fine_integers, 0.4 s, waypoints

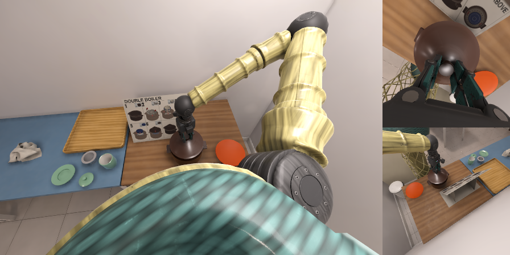R 461 -258 201, 0 0 -100, -15 -99 0, 31. Head -35 54. Camera 110 -43 850, 48 -34 -81, -58 -82 0
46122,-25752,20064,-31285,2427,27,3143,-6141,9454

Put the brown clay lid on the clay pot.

45895,-25800,18968,-31282,2431,24,2212,-6135,9453
